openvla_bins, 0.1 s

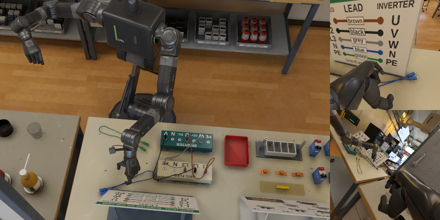R -635 -239 1867, 21 79 58, 46 44 -77, 10, tips 18 29 106, 17 65 108, 6 43 74, -10 40 66, -22 39 60. L -205 315 1734, -47 51 72, -49 -83 27, 41, tips 15 -8 118, 15 -85 118, 6 -43 74, -10 -41 66, -22 -39 59. Base. Camera 1716, 1 -53 -85

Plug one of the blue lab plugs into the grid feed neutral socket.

128 128 128 128 128 128 28 128 128 128 128 128 128 128 128 128 128 128 128 128 128 128 128 129 130 128 128 128 108 128 128 128 128 128 128 128 128 128 128 128 128 128 128 128 128 128 128
